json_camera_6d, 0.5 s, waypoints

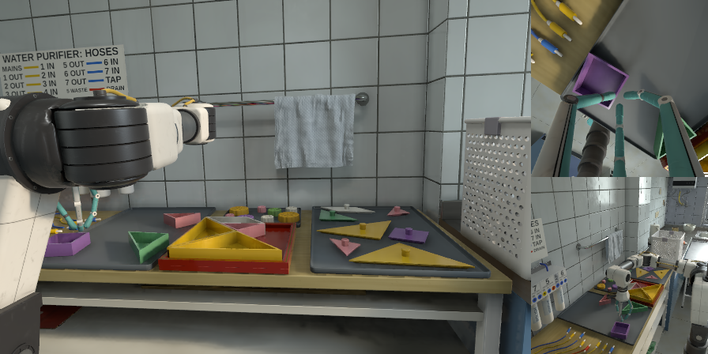R -514 135 905, 4 99 15, 100 -4 2, 19, tips 0 -16 200, 14 8 199, -14 8 200. Base. Camera 324, -4 -99 -15
{"arm": {"position": [-0.514, 0.135, 0.905], "rotation": [-0.027, -0.149, 0.988, 0.999, -0.045, 0.021], "gripper": 0.019, "thumb": [0.000, -0.016, 0.200], "index": [0.014, 0.008, 0.199], "middle": [-0.014, 0.008, 0.200]}, "base": [0.000, 0.000, 0.000]}

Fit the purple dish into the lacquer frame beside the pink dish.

{"arm": {"position": [-0.514, 0.177, 0.912], "rotation": [-0.033, -0.152, 0.988, 0.999, -0.040, 0.027], "gripper": 0.019, "thumb": [0.000, -0.016, 0.199], "index": [0.014, 0.009, 0.199], "middle": [-0.014, 0.008, 0.200]}, "base": [0.000, 0.000, 0.000]}
